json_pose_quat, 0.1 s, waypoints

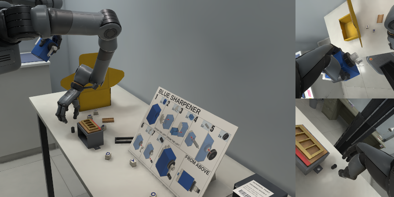R 325 -147 70, -1 0 -100, -97 24 1, 38, tips 16 20 123, 26 74 124, 6 74 124, -13 40 67. L 429 80 354, -62 21 -76, -78 -5 62, 51, tips 11 -15 123, 27 -81 125, 6 -84 125, -16 -86 121. Base. Camera -532 -1047 661, 81 46 -37, 50 -86 3
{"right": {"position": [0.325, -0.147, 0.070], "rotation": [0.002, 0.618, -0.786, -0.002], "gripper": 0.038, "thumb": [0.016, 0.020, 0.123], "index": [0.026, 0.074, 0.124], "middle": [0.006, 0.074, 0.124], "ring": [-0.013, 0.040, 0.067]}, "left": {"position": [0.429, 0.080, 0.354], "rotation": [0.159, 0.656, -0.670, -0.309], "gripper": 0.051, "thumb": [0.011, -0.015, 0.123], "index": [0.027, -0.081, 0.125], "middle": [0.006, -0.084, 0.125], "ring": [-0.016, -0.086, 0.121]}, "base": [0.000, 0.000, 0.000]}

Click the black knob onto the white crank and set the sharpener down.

{"right": {"position": [0.325, -0.147, 0.069], "rotation": [0.001, 0.616, -0.788, -0.008], "index": [0.026, 0.075, 0.124], "ring": [-0.013, 0.040, 0.066]}, "left": {"position": [0.429, 0.080, 0.355], "rotation": [0.163, 0.656, -0.671, -0.305], "gripper": 0.036, "thumb": [0.022, -0.069, 0.099], "index": [0.024, -0.046, 0.115], "middle": [0.005, -0.062, 0.119], "ring": [-0.015, -0.076, 0.120]}}
